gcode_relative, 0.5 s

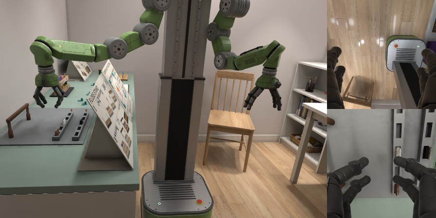R 253 -675 131, -15 -2 -99, -2 100 -1, 40, tips 18 -28 147, 18 28 147, -18 28 147, -18 -28 147. L 351 293 167, 0 0 -100, 0 -100 0, 126, tips 18 74 147, 18 -74 147, -18 -74 147, -18 74 147. Base. Camera 1360 -318 502, -93 14 -33, 12 99 6

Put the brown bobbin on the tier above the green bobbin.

T1 G91 G1 X67.7 Y38.2 Z-35.7 A0.5 B2.5 C-0.4 S39.7
